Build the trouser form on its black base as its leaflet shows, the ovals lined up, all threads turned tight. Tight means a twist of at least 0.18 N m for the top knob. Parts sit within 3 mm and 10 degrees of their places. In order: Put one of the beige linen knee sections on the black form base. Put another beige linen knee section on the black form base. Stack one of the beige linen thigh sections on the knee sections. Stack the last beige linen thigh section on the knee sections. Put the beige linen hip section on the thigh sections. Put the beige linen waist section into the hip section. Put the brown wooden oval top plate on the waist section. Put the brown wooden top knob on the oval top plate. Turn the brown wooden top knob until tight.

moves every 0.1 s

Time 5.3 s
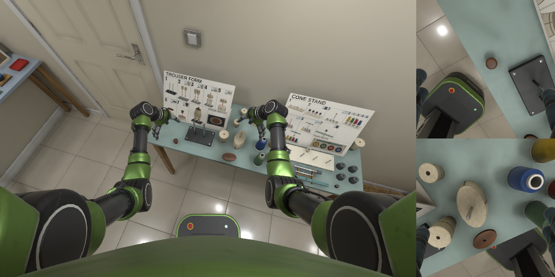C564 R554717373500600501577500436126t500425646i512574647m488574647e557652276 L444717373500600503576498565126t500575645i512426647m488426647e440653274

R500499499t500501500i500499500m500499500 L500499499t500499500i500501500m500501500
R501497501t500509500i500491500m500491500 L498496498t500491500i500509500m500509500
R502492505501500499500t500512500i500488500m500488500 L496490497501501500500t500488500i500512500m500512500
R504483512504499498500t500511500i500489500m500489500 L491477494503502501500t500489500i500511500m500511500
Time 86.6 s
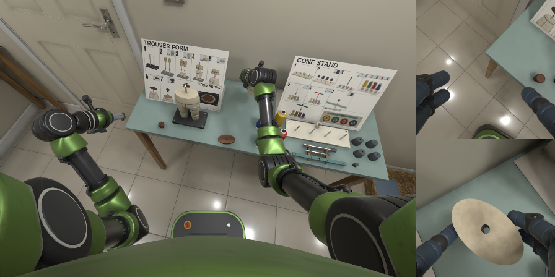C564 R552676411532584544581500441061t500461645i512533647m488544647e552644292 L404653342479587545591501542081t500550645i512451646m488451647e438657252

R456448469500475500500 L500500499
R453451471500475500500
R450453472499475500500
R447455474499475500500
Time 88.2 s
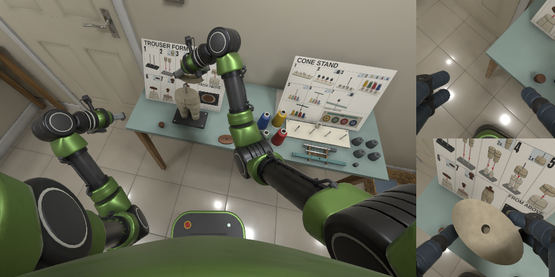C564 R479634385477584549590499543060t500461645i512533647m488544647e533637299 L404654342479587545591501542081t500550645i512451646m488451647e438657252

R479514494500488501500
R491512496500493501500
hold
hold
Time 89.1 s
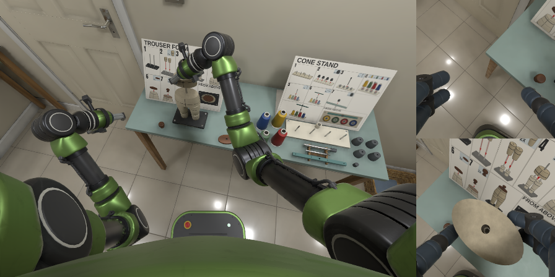C564 R475639384472584547586500552060t500461645i512533647m488544647e532637298 L404654342479587545591501542081t500550645i512451646m488451647e438657252

R501508499
R501508499
R501507499
R502505499
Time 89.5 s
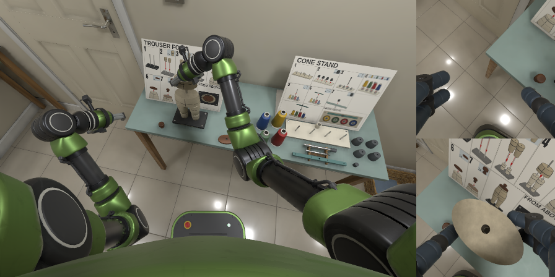C564 R475641384472584547585500552060t500461645i512533647m488544647e533637298 L404654342479587545591501542081t500550645i512451646m488451647e438657252

hold
hold
hold
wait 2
R501505499
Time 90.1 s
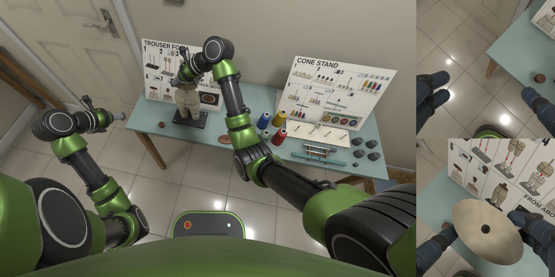C564 R475642384472584546585500552060t500461645i512533647m488544647e533638297 L404654342479587545591501542081t500550645i512451646m488451647e438657252

R501511499
R501522499
R501529499
R501529499
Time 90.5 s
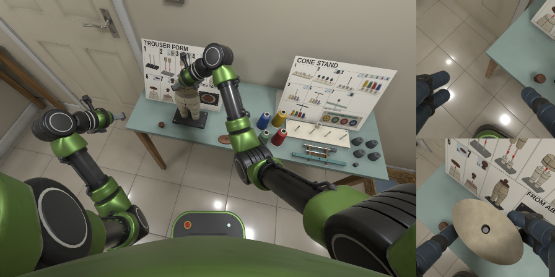C564 R475649384472584546585500552060t500461645i512533647m488544647e534639295 L404654342479587545591501542081t500550645i512451646m488451647e438657252

R501524498t500507499i500494499m500495500
R501514499t500502500i500498500m500498500
Rt500499500i500501500m500501500
Rt500498500i500502500m500502500
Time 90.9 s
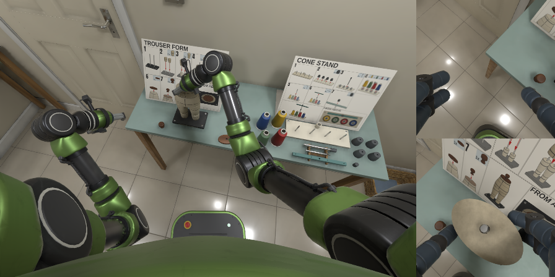C564 R475654384472584546585500552063t500459645i512534647m488545647e535641293 L404654342479587545591501542081t500550645i512451646m488451647e438657252

Rt500497500i500503500m500504500
Rt500496500i500504500m500505500
Rt500488500i500517500m500511500
Rt500490500m500507500
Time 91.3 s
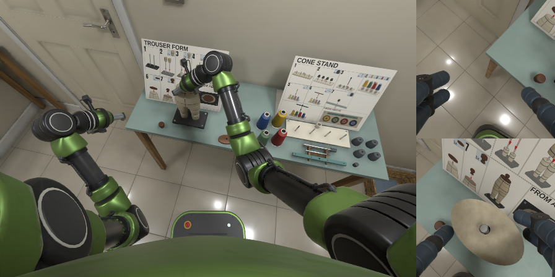C564 R475654384472584547585500552080t500452646i512544647m488553647e535641293 L404654342479587545591501542081t500550645i512451646m488451647e438657252

Rm500502500
Rm500497500
hold
hold
R502494495
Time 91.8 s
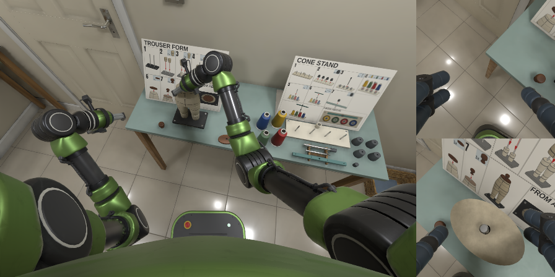C564 R475654384472584546585500552087t500448645i512551647m488552647e535641293 L404654342479587545591501542081t500550645i512451646m488451647e438657252

R505488492t500495500i500505500m500504500
R510482486499500500500
R518481482497502500500
R530489475494505499500
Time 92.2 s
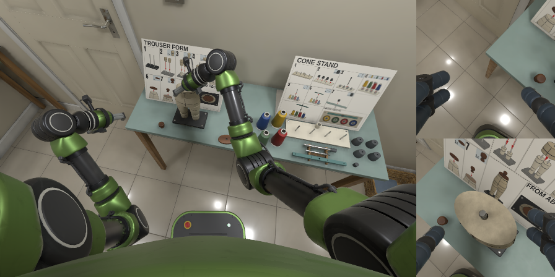C564 R479649380472585545586500551096t500443646i512556647m488555647e536642292 L404654342479587545591501542081t500550645i512451646m488451647e438657252

R542500469490509498500
R550515466487513497500
R552526466485515496500
R551536468484516495500
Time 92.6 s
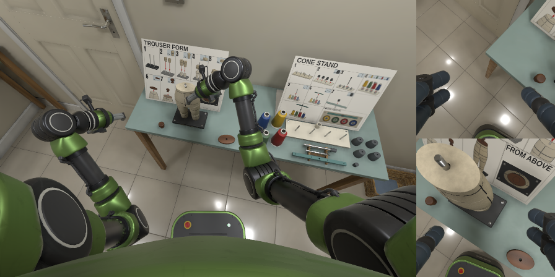C564 R494654370481591537592504539096t500443646i512556647m488555647e541647286 L404653342479587545591501542081t500550645i512451646m488451647e438657252

R548543470483516495500
R545548472483517495500
R543552474483517496500
R540555476484517496500
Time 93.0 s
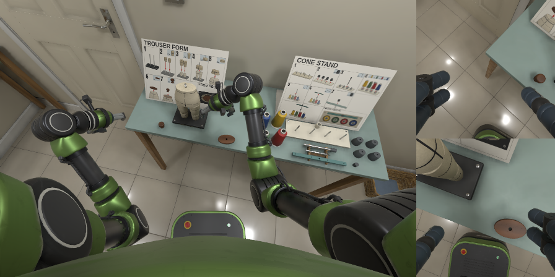C564 R508670361491597521598505520096t500443646i512556647m488555647e546651277 L404654342479587545591501542081t500550645i512451646m488451647e438657252

R538557477484516495500
R533557480484515495500
R528555483485514496500
R520545488488512497500
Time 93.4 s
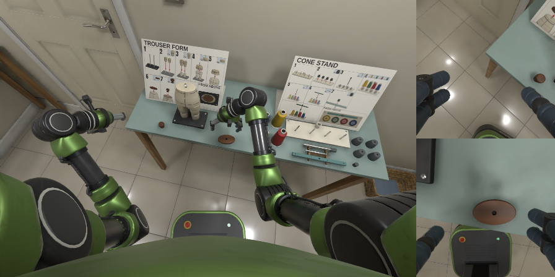C564 R519688355498600505600502503096t500443646i512556647m488555647e550654270 L404653342479587545591501542081t500550645i512451646m488451647e438657252

R512533492492509498500
R506519495
hold
hold
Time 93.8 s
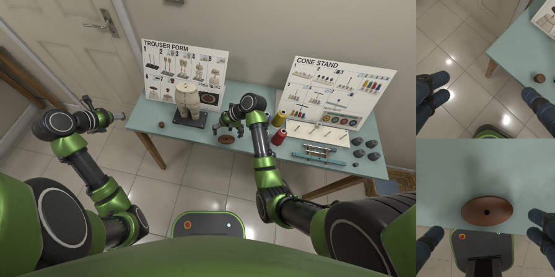C564 R521694353499600500600501497096t500443646i512556647m488555647e550654269 L404653342479587545591501542081t500550645i512451646m488451647e438657252

hold
hold
R501506500500500499500
R501512500
R501519500
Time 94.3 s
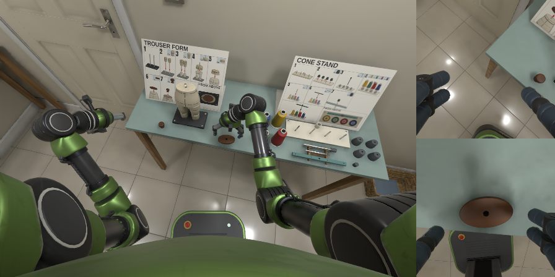C564 R521696354500600500600500497096t500443646i512556647m488555647e550654268 L404653342479587545591501542081t500550645i512451646m488451647e438657252

R500523500
R500523500
R500522499
R501519499500500500500
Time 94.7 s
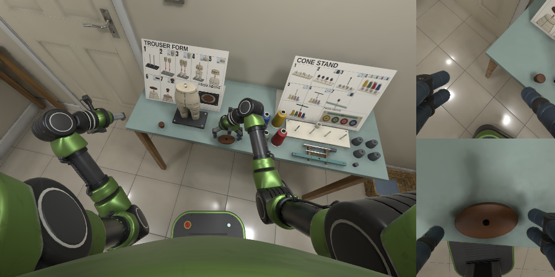C564 R521703354500600500600500497096t500443646i512556647m488555647e550654268 L404653342479587545591501542081t500550645i512451646m488451647e438657252

R501516499
R501511499
hold
hold
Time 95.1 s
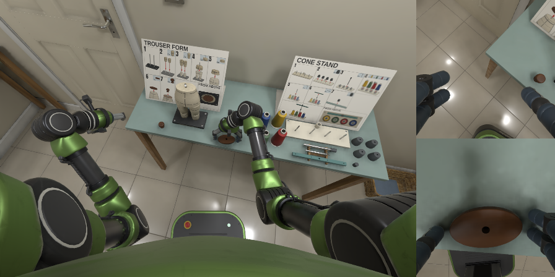C564 R521707354500600500600500497096t500443646i512556647m488556647e550654268 L404653342479587545591501542081t500550645i512451646m488451647e438657252

R500502499500500500500t500504500i500497500m500497500
Rt500505500i500496500m500496500
Rt500505500m500495500
Rt500505500i500495500m500495500
Rt500506500i500495500m500495500
Ri500495500m500495500
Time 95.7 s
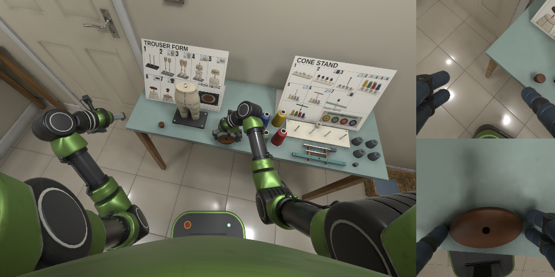C564 R521707354501600500600499497087t500449645i512553646m488552646e550654268 L404654342479587545591501542081t500550645i512451646m488451647e438657252

Rt500506500i500494500m500494500
Rt500506500i500494500m500494500
Rt500506500i500494500m500494500
Rt500506500i500494500m500494500
Rt500501501i500494501m500499501
Ri500494501
Rt500504501i500497501m500497501
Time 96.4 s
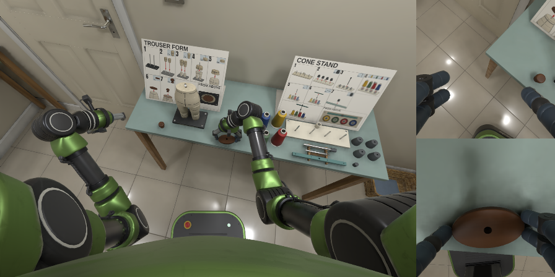C564 R521707354500600500600500497079t500452646i512547647m488549647e550654268 L404653342479587545591501542081t500550645i512451646m488451647e438657252

Rt500508500i500495500m500494500
Rt500510499i500494500m500493500
hold
Ri500493500m500492500
Rt500507500m500493500
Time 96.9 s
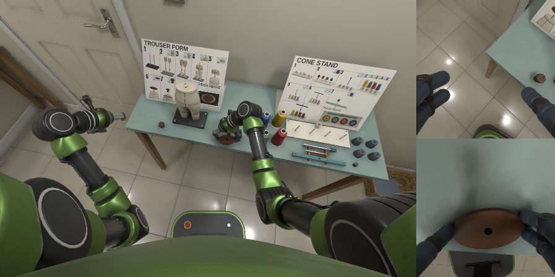C564 R521707354501600500600499497076t500455645i512547646m488548646e550654268 L404653342479587545591501542081t500550645i512451646m488451647e438657252

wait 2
R501497499
R501492499
R500483499
R499473499
R496459501500501500500
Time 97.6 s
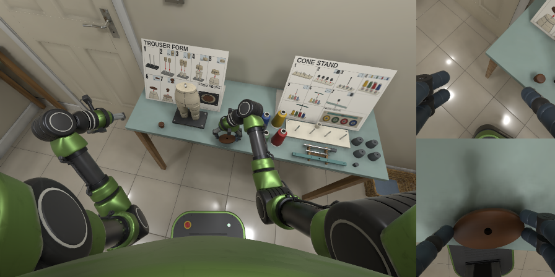C564 R521703354500600500600500497076t500455645i512546647m488548646e550654268 L404653342479587545591501542081t500550645i512451646m488451647e438657252

R492447503
R487437507500502500500t500507500i500493500m500492500
R482433510500503500500t500507500i500493500m500493500
R482441510t500505500i500495500m500495500
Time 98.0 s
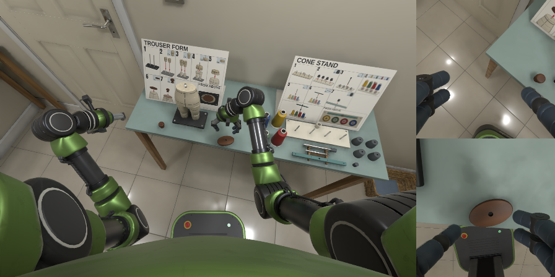C564 R517685356500600500600500495056t500465645i512538647m488538647e549653273 L404653342479587545591501542081t500550645i512451646m488451647e438657252

R487461507t500505500i500495500m500495500
Rt500505500i500495500m500495500
Ri500495500m500495500
Rt500505500i500495500m500495500
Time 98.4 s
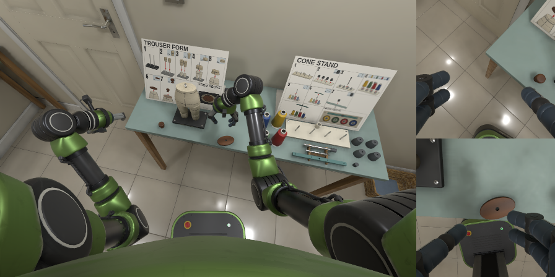C564 R514676358501600500600499494045t500470645i512532647m488533647e547651278 L404654342479587545591501542081t500550645i512451646m488451647e438657252

Rt500505500i500495500m500495500
Rt500505500i500495500m500495500
Rt500505500i500495500m500495500
Rt500504500i500495500m500495500
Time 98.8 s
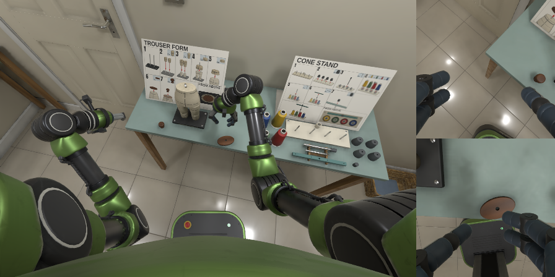C564 R514676358501600500600499494034t500476645i512526647m488527647e547651278 L404653342479587545591501542081t500550645i512451646m488451647e438657252

Rt500504500i500495500m500495500
Rt500504500i500495500m500495500
Rt500504500i500495500m500495500
Rt500504500i500495500m500495500
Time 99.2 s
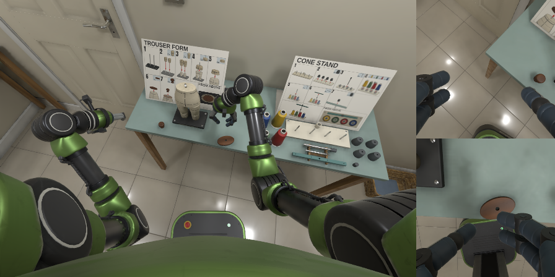C564 R514676358500600500600500494023t500481645i512521647m488521647e547651278 L404653342479587545591501542081t500550645i512451646m488451647e438657252

Rt500504500i500495500m500495500
Rt500504500i500495500m500495500
Rt500504500i500495500m500495500
Rt500504500i500495500m500495500
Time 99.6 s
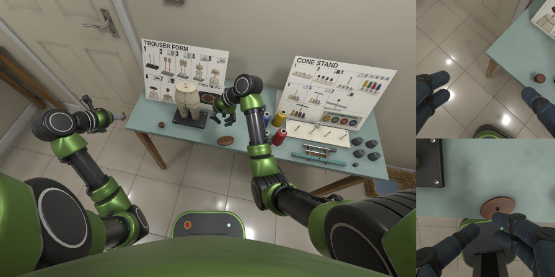C564 R514676358500600500600499494013t500486645i512515647m488516647e547651278 L404653342479587545591501542081t500550645i512451646m488451647e438657252

Rt500504500i500495500m500495500
Rt500504500i500495500m500495500
Rt500504500i500495500m500495500
Rt500504500i500495500m500495500
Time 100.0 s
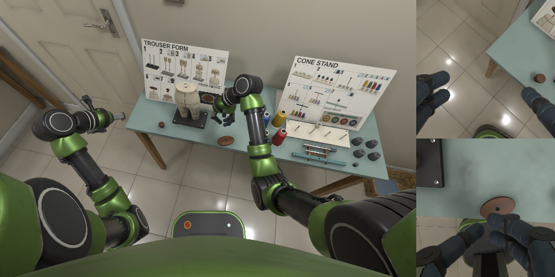C564 R514676358500600500600499494002t500491645i512509647m488510647e547651278 L404653342479587545591501542081t500550645i512451646m488451647e438657252

Rt500491500i500508500m500508500
R501501498t500481500i500518500m500517500
R501502498500499500500t500474500i500526500m500525500
R502503498t500472500i500528500m500528500
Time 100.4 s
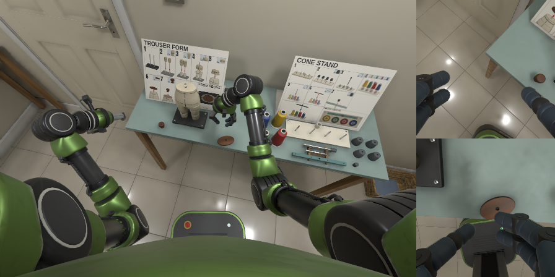C564 R514676358501600500600499494031t500475646i512523647m488523647e547651277 L404653342479587545591501542081t500550645i512451646m488451647e438657252

R502503498t500473500i500528500m500528500
R502504498500499500500t500476500i500525500m500525500
R502504497i500516499m500516499
R502504497500499500500m500508499
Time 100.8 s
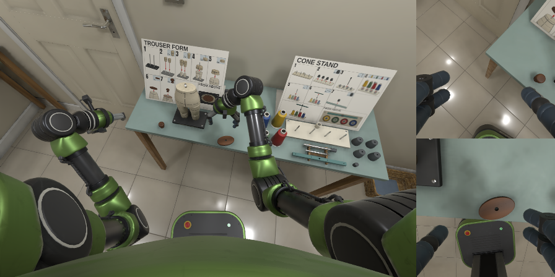C564 R514677357501600500600499495091t500445646i512553647m488553647e547651277 L404653342479587545591501542081t500550645i512451646m488451647e438657252

R503505497500498500500
R504507496500497500500
R505510495500496500500
R505511494500496500500
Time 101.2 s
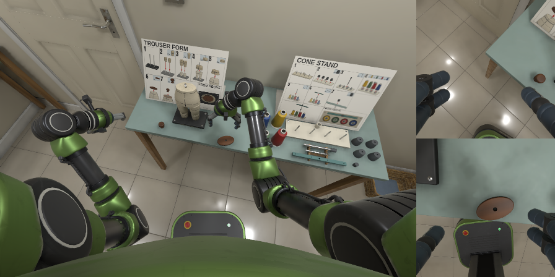C564 R515680356501600500600499498096t500443646i512556646m488556647e548652276 L404653342479587545591501542081t500550645i512451646m488451647e438657252

R505511494501496500500
R505511494501496500500
R505511495500495500500
R505511495500495500500
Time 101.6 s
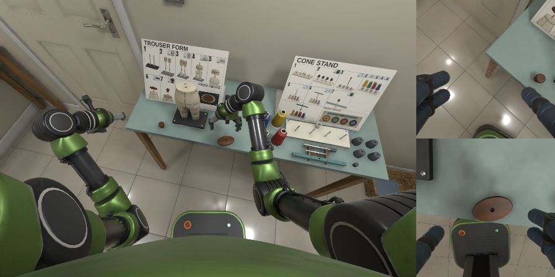C564 R517683355501600500600499503096t500443646i512556646m488556647e548652274 L404653342479587545591501542081t500550645i512451646m488451647e438657252

R505512495500495500500
R504512495500496501500
R504512495500496501500
R504511496500496500500
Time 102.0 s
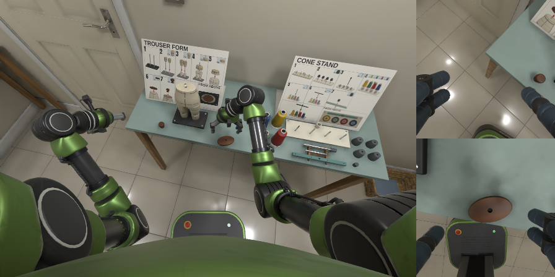C564 R518687353500600500600500508096t500443646i512556646m488556647e549653272 L404654342479587545591501542081t500550645i512451646m488451647e438657252

R504511496500496500500
R504512496500496500500
R504511496500496500500
R503509496500496500500
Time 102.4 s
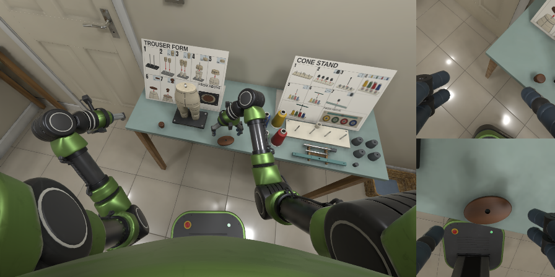C564 R519691352500600500599500512096t500443646i512556646m488556647e549653271 L404653342479587545591501542081t500550645i512451646m488451647e438657252

R502507497
R501506498500498500500
R501505498500498500500
R501504499
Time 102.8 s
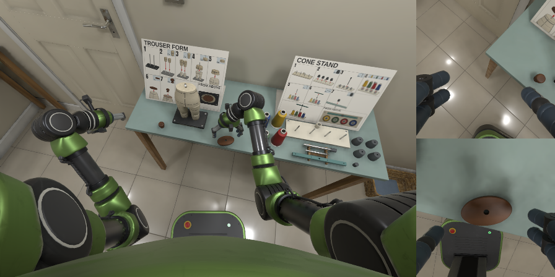C564 R520693352500600500599500515096t500443646i512556646m488556647e550653271 L404653342479587545591501542081t500550645i512451646m488451647e438657252

R501504499501498500500
R501504499
hold
R501502499500499500500
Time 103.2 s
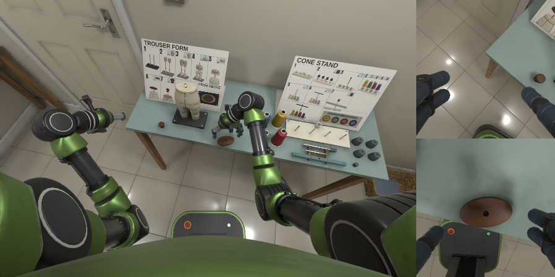C564 R520695352500600500599500517096t500443646i512556646m488556647e550654270 L404653342479587545591501542081t500550645i512451646m488451647e438657252

hold
hold
hold
R500505499
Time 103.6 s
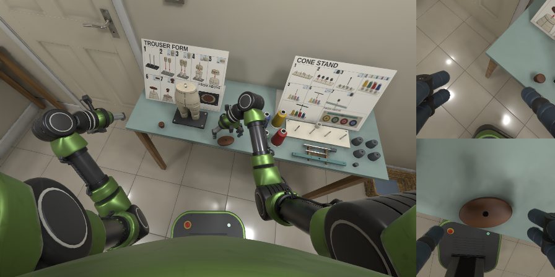C564 R520695352500600500598500517096t500443646i512556646m488556647e550654271 L404654342479587545591501542081t500550645i512451646m488451647e438657252

R500511498
R500518498
R500522499
R500522499
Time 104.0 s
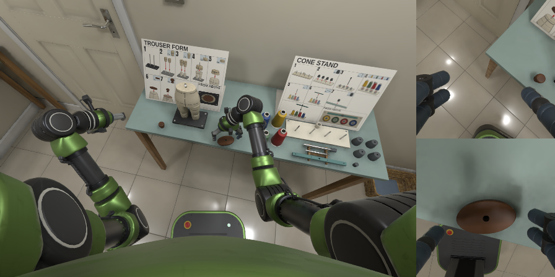C564 R520701352500600500598500517096t500443646i512556646m488556647e550654270 L404653342479587545591501542081t500550645i512451646m488451647e438657252

R500521499500500501500
R500518499
R501515499
R501510499
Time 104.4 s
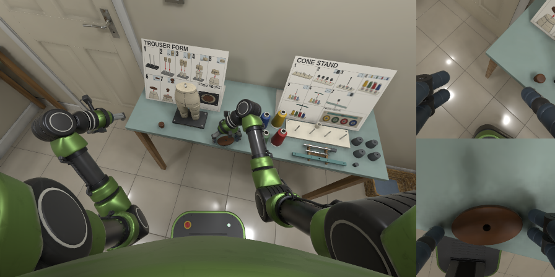C564 R520707352500600500598501517096t500443646i512556646m488556647e550654269 L404653342479587545591501542081t500550645i512451646m488451647e438657252

hold
hold
R500502499t500503499i500495500m500495500
Rt500504499i500494500m500494500
